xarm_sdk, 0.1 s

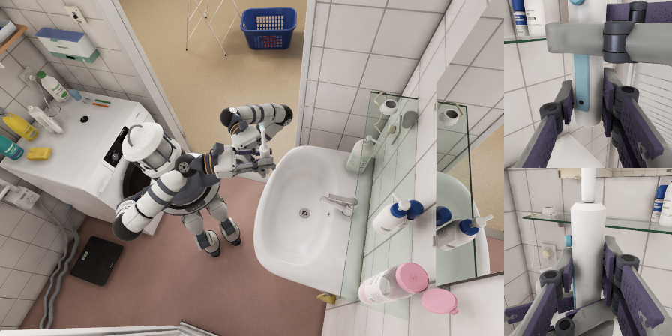R 279 277 1372, 39 92 -1, 92 -39 0, 25. L 279 274 1319, 100 5 0, 5 -100 0, 26. Camera 651 102 2053, -46 16 -87, 46 88 -9
right.set_servo_cartesian([279.1, 277.3, 1371.9, 171.0, -89.3, 76.0])
right.set_gripper_position(176)
left.set_servo_cartesian([279.1, 274.5, 1318.9, 176.5, -89.8, 6.6])
left.set_gripper_position(181)

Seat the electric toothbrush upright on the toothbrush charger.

right.set_servo_cartesian([278.8, 277.3, 1372.0, 170.2, -89.3, 76.8])
right.set_gripper_position(0)
left.set_servo_cartesian([278.9, 274.5, 1319.0, 168.9, -89.9, 14.1])
left.set_gripper_position(366)
